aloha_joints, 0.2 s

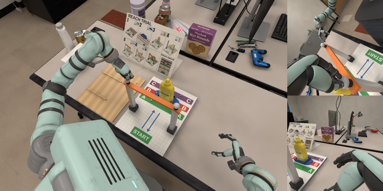R joints -2 62 12 133 90 -64 72, 405 -260 234, 7 69 -72, 99 -10 1, 68, tips 13 -1 104, 18 79 105, 4 80 106. L joints 61 57 -19 99 140 -115 -12, 484 204 327, 17 0 -99, 12 99 2, 3, tips 12 -31 105, 18 -46 105, 3 -46 105. Torso joints 244. Base. Camera 97 -126 975, 44 28 -85, 46 -89 -6
[1.057, 0.996, -0.337, 1.729, 2.446, -2.010, -0.202, 0.03, 0.012, -0.031, 0.105, 0.018, -0.046, 0.105, 0.003, -0.046, 0.105, -0.031, 1.084, 0.205, 2.320, 1.577, -1.110, 1.252, 0.85, 0.013, -0.001, 0.104, 0.018, 0.079, 0.105, 0.004, 0.080, 0.106, 0.244, 0.000, 0.000, 0.000]

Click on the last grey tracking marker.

[1.044, 0.991, -0.335, 1.730, 2.434, -2.006, -0.211, 0.00, 0.013, -0.033, 0.105, 0.018, -0.045, 0.105, 0.004, -0.046, 0.105, -0.026, 1.085, 0.200, 2.317, 1.576, -1.111, 1.254, 0.85, 0.013, -0.002, 0.104, 0.018, 0.079, 0.105, 0.004, 0.080, 0.106, 0.244, 0.000, 0.000, 0.000]
